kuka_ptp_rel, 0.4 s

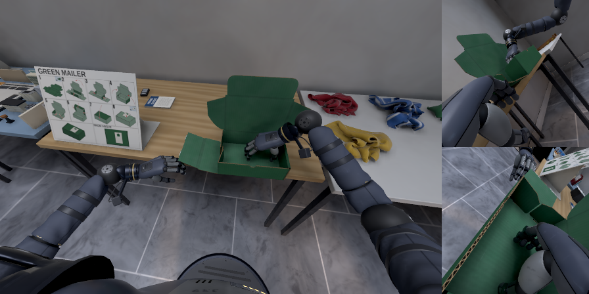R joints 45 28 -40 91 77 -84 -52, 526 -89 797, 6 2 -100, -3 100 1, 76, tips 15 1 124, 21 93 126, 5 93 125, -13 93 121, -27 93 108. L joints -10 46 -1 104 121 -57 -85, 421 224 761, 27 -60 -76, -28 70 -65, 52, tips 15 -13 124, 21 -80 125, 4 -80 125, -13 -80 122, -28 -82 109. Torso joints 592. Base. Head 8 49. Camera 123 13 1302, 66 9 -75, 14 -99 0

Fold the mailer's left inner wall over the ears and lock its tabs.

R: PTP_REL {A1 -0.01, A2 0.03, A3 0.02, A4 0.06, A5 0.01, A6 -0.01, A7 0.03}
R: GRIP(74.9)
R: SET_middle({middle_x -1.0, middle_y 0.0, middle_z 0.0})
L: PTP_REL {A1 11.67, A2 2.51, A3 -4.94, A4 -3.06, A5 -1.07, A6 -10.98, A7 -3.63}
L: GRIP(56.5)
L: SET_thumb({thumb_x 0.0, thumb_y 2.1, thumb_z 0.0})
L: SET_index({index_x 0.3, index_y -1.4, index_z -0.2})
L: SET_middle({middle_x 0.3, middle_y -1.9, middle_z 0.0})
L: SET_ring({ring_x 0.0, ring_y -2.8, ring_z 0.0})
L: SET_little({little_x -0.6, little_y -2.8, little_z 0.2})
